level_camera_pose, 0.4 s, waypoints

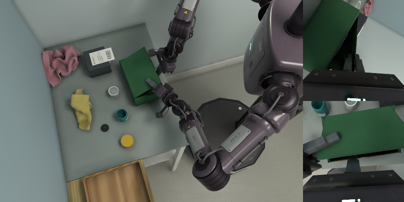R 19 1054 621, -35 93 -11, -30 0 95, 0. L -20 1038 566, -65 19 74, -41 -90 -13, 8. Base. Camera 1953, -1 91 41, 100 1 0
R505764405465593489470500595000 L495759392435519574459410487008 B500500500

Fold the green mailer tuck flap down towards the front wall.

R506766406465593489470500595000 L497763392434515574469405491000
